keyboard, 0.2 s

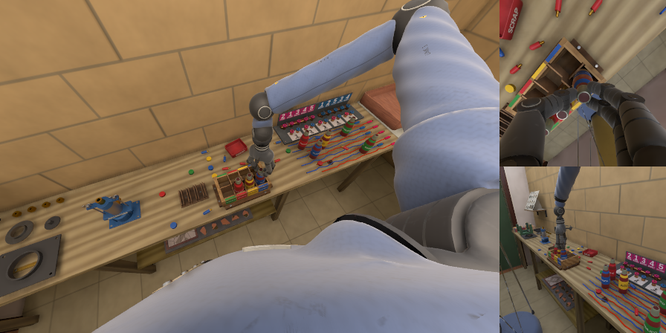R 50 739 456, 2 100 -1, 89 -2 -45, 14, tips 0 -20 176, 15 17 178, -15 16 177. Base. Head -15 57. Camera 1727, 0 84 54, 100 0 0

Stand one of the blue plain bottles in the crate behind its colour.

> f9 x13
